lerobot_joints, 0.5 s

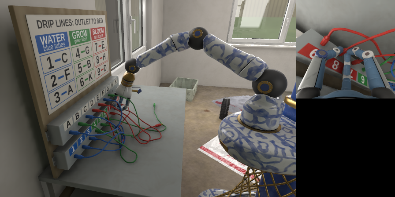R joints 55 60 40 72 -45 42 -86, 621 -348 69, 32 -13 -94, 20 98 -7, 6, tips 0 -15 146, 8 7 144, -3 7 143. Torso joints 514. Base. Camera 632 582 529, -17 -90 -40, -98 18 0
{"j1.pos": 54.8, "j2.pos": 60.3, "j3.pos": 39.6, "j4.pos": 72.1, "j5.pos": -44.9, "j6.pos": 41.6, "j7.pos": -86.5, "grip.pos": 5, "thumb_x.pos": 0.0, "thumb_y.pos": -15.1, "thumb_z.pos": 146.5, "index_x.pos": 8.3, "index_y.pos": 6.9, "index_z.pos": 143.8, "middle_x.pos": -2.7, "middle_y.pos": 7.3, "middle_z.pos": 142.6, "t1.pos": 513.5, "forward.pos": 0.0, "left.pos": 0.0, "turn_left.pos": 0.0}

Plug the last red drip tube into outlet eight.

{"j1.pos": 55.5, "j2.pos": 58.0, "j3.pos": 37.3, "j4.pos": 78.0, "j5.pos": -48.1, "j6.pos": 30.4, "j7.pos": -82.1, "grip.pos": 8, "thumb_x.pos": 0.0, "thumb_y.pos": 8.5, "thumb_z.pos": 132.6, "index_x.pos": -14.2, "index_y.pos": -8.3, "index_z.pos": 126.0, "middle_x.pos": 14.9, "middle_y.pos": -8.0, "middle_z.pos": 126.1, "t1.pos": 513.6, "forward.pos": 0.2, "left.pos": 0.0, "turn_left.pos": 0.0}
